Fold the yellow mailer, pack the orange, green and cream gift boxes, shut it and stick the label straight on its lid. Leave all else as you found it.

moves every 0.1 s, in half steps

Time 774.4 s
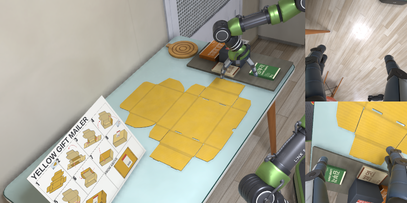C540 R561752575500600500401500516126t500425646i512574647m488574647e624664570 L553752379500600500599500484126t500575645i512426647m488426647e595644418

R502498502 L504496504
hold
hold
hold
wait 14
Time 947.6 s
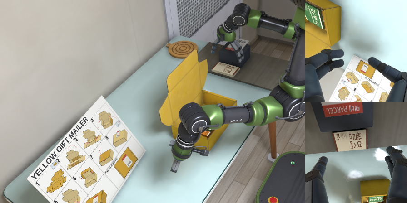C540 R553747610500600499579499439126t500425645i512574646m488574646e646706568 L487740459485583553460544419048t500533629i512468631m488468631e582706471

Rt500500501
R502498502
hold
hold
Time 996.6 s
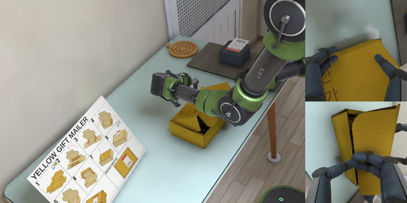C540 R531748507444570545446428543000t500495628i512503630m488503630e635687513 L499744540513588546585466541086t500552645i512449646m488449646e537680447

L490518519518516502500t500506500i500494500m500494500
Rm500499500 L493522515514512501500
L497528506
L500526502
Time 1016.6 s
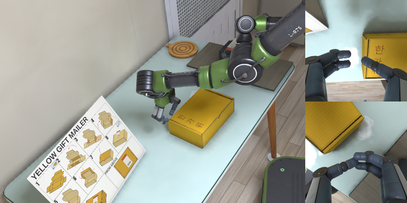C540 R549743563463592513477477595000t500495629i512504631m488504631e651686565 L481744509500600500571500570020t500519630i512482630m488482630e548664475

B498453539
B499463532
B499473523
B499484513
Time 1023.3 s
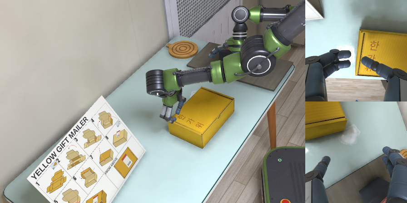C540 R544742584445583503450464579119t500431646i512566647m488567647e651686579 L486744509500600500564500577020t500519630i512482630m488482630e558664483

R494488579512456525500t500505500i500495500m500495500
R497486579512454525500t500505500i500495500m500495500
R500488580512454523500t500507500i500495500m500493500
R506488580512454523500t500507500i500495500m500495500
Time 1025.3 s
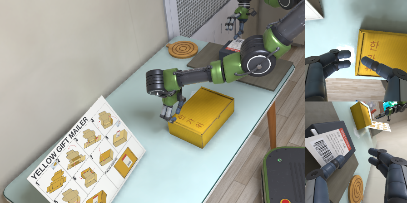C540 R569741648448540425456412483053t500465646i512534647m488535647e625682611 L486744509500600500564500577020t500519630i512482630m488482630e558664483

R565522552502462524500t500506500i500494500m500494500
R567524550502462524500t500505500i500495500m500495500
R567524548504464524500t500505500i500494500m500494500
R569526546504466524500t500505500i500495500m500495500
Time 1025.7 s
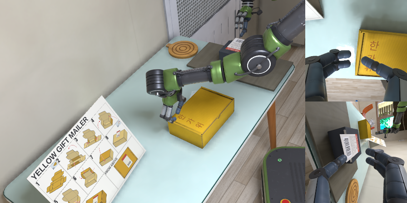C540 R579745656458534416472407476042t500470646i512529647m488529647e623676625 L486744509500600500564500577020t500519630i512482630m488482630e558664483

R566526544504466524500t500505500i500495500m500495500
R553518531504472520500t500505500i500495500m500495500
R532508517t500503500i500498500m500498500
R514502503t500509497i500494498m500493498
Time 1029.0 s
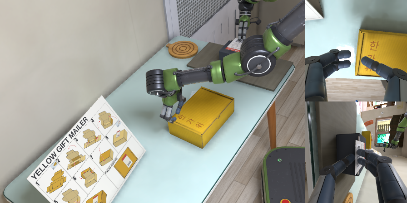C540 R580755650471531409491405471003t500490646i512509647m488509648e620674627 L486744509500600500564500577020t500519630i512482630m488482630e558664483

Rt500501499i500498499m500497498
R500498498t500507496i500494496m500492496
R502492500t500516491i500486493m500485492
R502482502t500525484i500479488m500478488
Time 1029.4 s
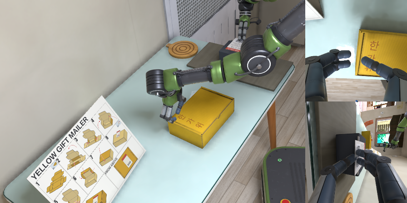C540 R580754650471531409491405471000t500493644i512507646m488507647e620674627 L486744509500600500564500577020t500519630i512482630m488482630e558664483

R507472507i500479489m500478488
R511466513i500478489
R520462522t500521487
R527458530
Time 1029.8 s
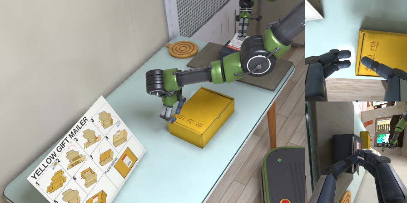C540 R581749652471531409491405470000t500496642i512507646m488506646e622676625 L486744509500600500564500577020t500519630i512482630m488482630e558664483

R536456541
R541454550
R548460558
R550462563
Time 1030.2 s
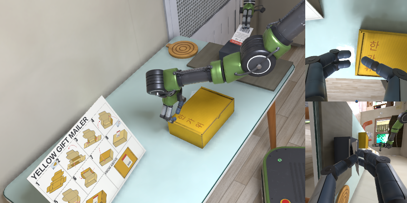C540 R587742660471531409491405470000t500496642i512506646m488506646e624674629 L486744509500600500564500577020t500519630i512482630m488482630e558664483

R554462565
R552460563
R536470543
R520484520
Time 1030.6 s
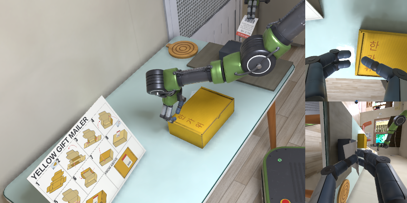C540 R596736671471531409491405471000t500496642i512506646m488506646e626668639 L487744509500600500564500577020t500519630i512482630m488482630e558664483

hold
Rt500520488i500479488m500478488
hold
R496494496
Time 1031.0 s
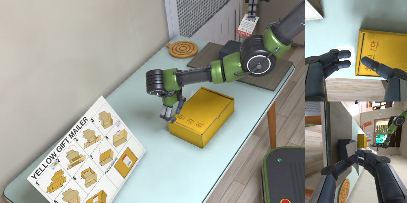C540 R596736672471531409491405471000t500496642i512506646m488506646e626667639 L486744509500600500564500577020t500519630i512482630m488482630e558664483

R463478495502506500500
R429458491504514500500
R405448473504522498500
R399446453504528498500
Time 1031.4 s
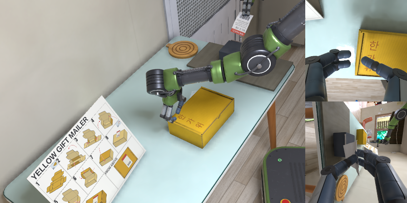C540 R587731671466533412488406469000t500496642i512506646m488506646e624671634 L487744509500600500564500577020t500519630i512482630m488482630e558664483

R403450435504532498500
R408454422506534497500
R415458412504536498500t500519489i500478488
R419464405504536498500
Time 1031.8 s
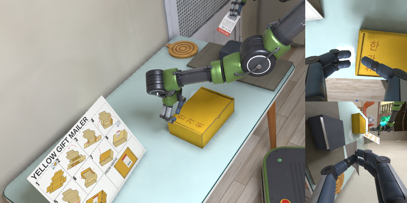C540 R570723659451537421480407469000t500496642i512506646m488506646e624680617 L486744509500600500564500577020t500519630i512482630m488482630e558664483

R424470399502536498500
R428476394502536496500
R433480388502536496500
R439484385502538496500
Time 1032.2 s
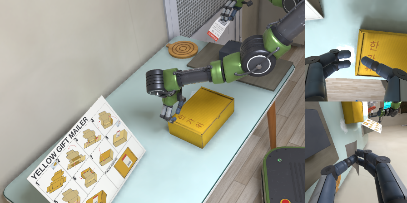C540 R556719642436540434471408472000t500496642i512506646m488506646e629685598 L486744509500600500564500577020t500519630i512482630m488482630e558664483

R445490383500538498500
R449494382500538498500
R450496380498536498500
R454500378498536496500
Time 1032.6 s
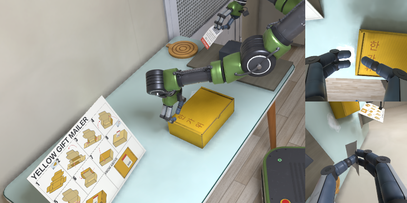C540 R546718622424542450463409479000t500496642i512506646m488506646e638687581 L486744509500600500564500577020t500519630i512482630m488482630e558664483

R456502378496536496500
R458506377496536498500
R460508377496536498500
R462510375496536498500
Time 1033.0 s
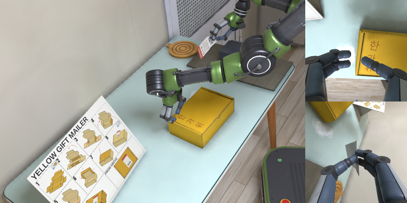C540 R538719601416543467458410489000t500496642i512506646m488506646e652686573 L486744509500600500564500577020t500519630i512482630m488482630e558664483

R464512375496536498500
R466514375494536501500
R466516375494536501500
R468518374494536503500t500518490i500478487m500478487
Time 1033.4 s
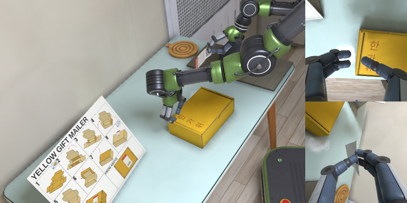C540 R532721580411543485456410501000t500496642i512506646m488506646e660684580 L487744509500600500564500577020t500519630i512482630m488482630e558664483

R468518373492536503500
R468520373492534503500
R468520373492534503500
R468520373492536503500
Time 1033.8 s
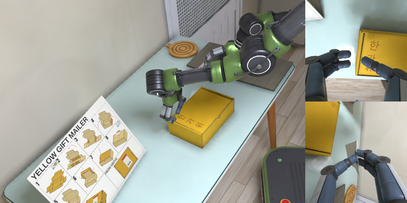C540 R526724559409542503459410514000t500495643i512506646m488506646e652686587 L486744509500600500564500577020t500519630i512482630m488482630e558664483

R468520373492536503500
R468518373492536503500
R470520374492536503500
R472518380494534503500
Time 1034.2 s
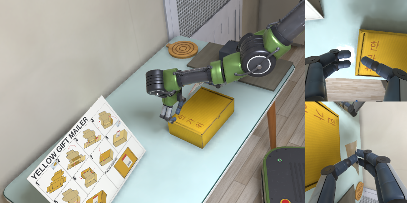C540 R520728538411541521465410526000t500495643i512506646m488506646e635687581 L486744509500600500564500577020t500519630i512482630m488482630e558664483

R482512415496524502500
R492504457
hold
R502498502498500500500
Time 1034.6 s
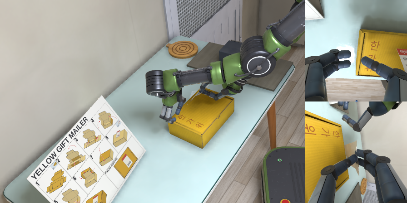C540 R518730527413540530469410531000t500495643i512506646m488506646e626686573 L486744509500600500564500577020t500519630i512482630m488482630e558664483

R502498504
R502502502
R504514498505500506500
R507530493509502511500
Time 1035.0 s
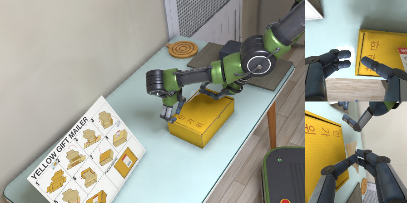C540 R518730527413539530470410531000t500495643i512506646m488506646e626686573 L486744509500600500564500577020t500519630i512482630m488482630e558664483

R509542491514502517500
R509544489514502517500
R507540493509500513500
R506534495
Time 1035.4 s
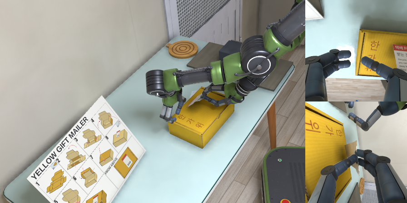C540 R519737526410529534479405524000t500495643i512506646m488506646e625686570 L486744509500600500564500577020t500519630i512482630m488482630e558664483

R506528497498500498500t500518491i500477486m500477487
R508524495493500493500 L507498505
R512522495489500487500 L523504528502500498500
R513526493486500483500 L541510552506500495500
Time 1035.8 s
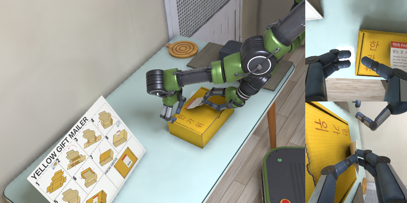C540 R520742525411532533476407527000t500495643i512506646m488506646e625686570 L487744510500600500564500577020t500519630i512482630m488482630e558665483

R515528492482500478500 L557516573507500493500
R513528493477500474500 L562518578509500493500
R511526493475500472500 L562520580509500493500
R508522495475500472500 L562524578509500493500
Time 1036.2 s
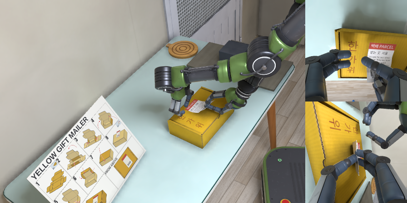C540 R522748523417548528464415537000t500495643i512506646m488506646e624686571 L497747523504600505564494577020t500519630i512482630m488482630e564669487

R504518498480500478500 L563530574
R502512498486500483500 L561536567
L544536544
L524534522502500500500
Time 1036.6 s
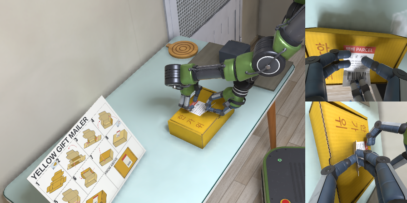C540 R522751523423559523455423545000t500495643i512506646m488506646e623685571 L507753534506600507564490577020t500519630i512482630m488482630e569672490

L511530505
Rt500514493i500483490m500483490 L504528498
Rt500505498i500494497m500494497 L502518498
Rt500499500i500501500m500501500 L504512498
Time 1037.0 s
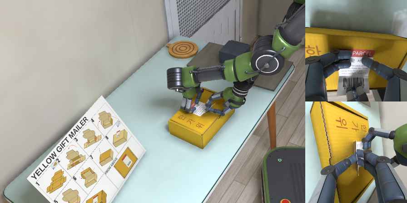C540 R523751523423560523454423545000t500495643i512506646m488506646e623685571 L507757535506599508564490576019t500519630i512483629m488483629e568671491

Rt500498500i500502500m500502500
Rt500496500i500503500m500503500 Li500498503m500498502
Rt500496500i500504500m500504500
Rt500491501i500507500m500507500 Li500497504m500498503
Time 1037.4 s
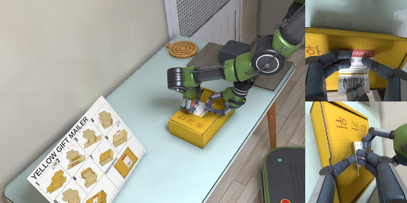C540 R523751523423560523454423545000t500492643i512509646m488509646e623685571 L507757535506599508564490576019t500519629i512484629m488483629e568671491

Rt500489502
Rt500488502m500505500 Lm500497503
Rt500490503i500503501 Li500496504m500497503
R500500500t500491502i500503501m500503500
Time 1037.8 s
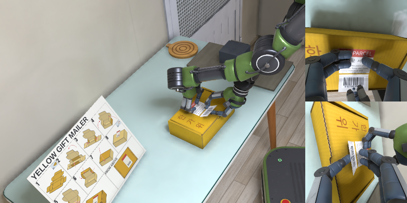C540 R523751523423560523454423545017t500481645i512515646m488515646e623685571 L507757535506600508564490577019t500519630i512484629m488483629e568671491

R507500493t500493502 Li500495505m500496504
R517498486t500492501i500503500m500503500
R532496475 Li500494505
R547490467t500492501 Lm500495504
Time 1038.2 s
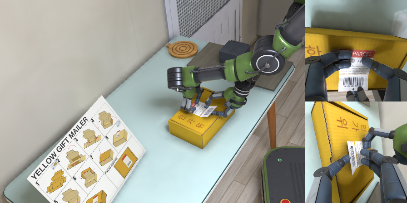C540 R524750522423559524455423545022t500479645i512518647m488518646e624685571 L507757535506600508564490577019t500519630i512484629m488483630e569671491

R565484464
R573480467 Li500493505
R560482474 Li500492506m500494505
Rt500499499 Lm500493505
